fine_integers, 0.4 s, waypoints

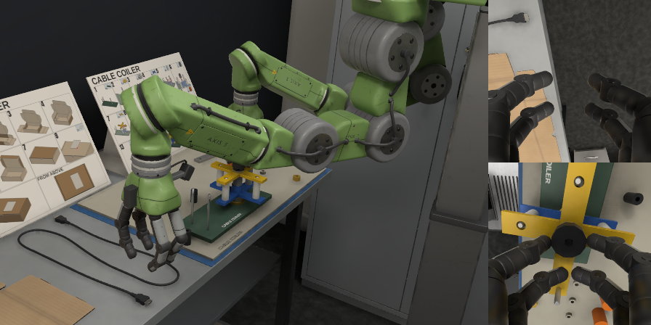R 418 -2 139, 0 -1 -100, 100 5 0, 35, tips 18 -26 147, 18 25 147, -18 9 142, -18 -9 142. L 336 565 202, 1 0 -100, -96 28 -1, 35, tips 18 25 147, 18 -25 147, -18 -25 147, -18 25 147. Base. Camera -95 1259 737, 34 -85 -41, -91 -40 7
41824,-162,13927,21605,22763,-66,3471,1798,-2555,14722,1842,2516,14711,-1842,908,14212,-1842,-944,14208,33599,56540,20238,-18752,25138,-79,3475,1816,2549,14665,1842,-2526,14672,-1842,-2483,14663,-1842,2486,14654,0,0,0

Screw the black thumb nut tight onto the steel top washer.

43222,563,13911,9736,29876,5,4277,1799,-2956,14647,1842,2962,14665,-1842,2758,14584,-1842,-2793,14580,33574,56506,20267,-18724,25145,-17,3518,1814,2529,14663,1842,-2477,14721,-1842,-2417,14655,-1842,2439,14667,-43,-1,0
